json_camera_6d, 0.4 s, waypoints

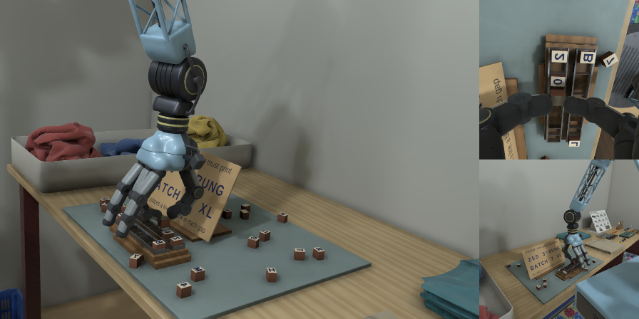R -150 115 1001, -13 97 21, -79 3 -62, 12, tips 0 -20 158, 30 100 174, 0 16 160, -30 100 174. Base. Camera 443, 8 -97 -25
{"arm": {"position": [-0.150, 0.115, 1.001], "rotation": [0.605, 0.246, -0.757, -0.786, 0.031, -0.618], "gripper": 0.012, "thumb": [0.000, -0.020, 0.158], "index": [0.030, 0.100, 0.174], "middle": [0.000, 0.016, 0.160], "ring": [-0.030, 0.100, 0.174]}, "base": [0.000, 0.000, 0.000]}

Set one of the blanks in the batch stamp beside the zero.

{"arm": {"position": [-0.151, 0.117, 1.001], "rotation": [0.604, 0.248, -0.758, -0.787, 0.035, -0.616], "gripper": 0.000, "thumb": [0.000, -0.017, 0.156], "index": [0.030, 0.100, 0.174], "middle": [0.000, 0.010, 0.157], "ring": [-0.030, 0.101, 0.174]}, "base": [0.000, 0.000, 0.000]}
